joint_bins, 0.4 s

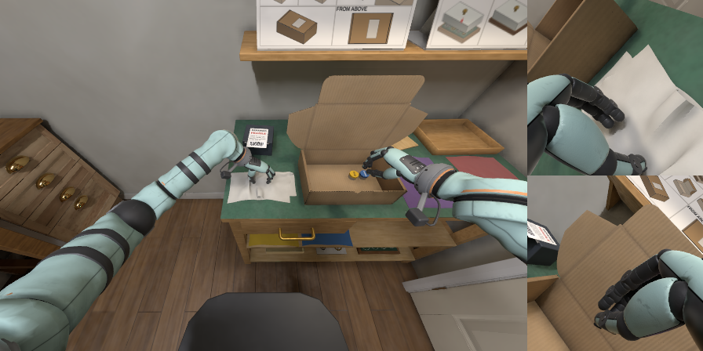R joints 2 70 9 143 59 -57 52, 438 -265 202, 47 17 -87, 81 31 50, 2, tips 13 32 105, 18 47 105, 3 47 105. L joints 57 23 -38 75 99 -85 -22, 532 8 22, 0 -4 -100, -5 100 -4, 39, tips 13 -14 105, 18 -64 105, 4 -67 104. Torso joints 220. Base. Head 0 43. Camera 155 -2 536, 62 0 -79, 0 -100 0

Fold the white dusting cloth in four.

128 128 128 128 128 128 128 4 128 128 128 128 128 128 128 128 128 120 146 130 160 106 139 177 167 128 134 128 128 121 128 128 125 129 128 128 128 128 128 128
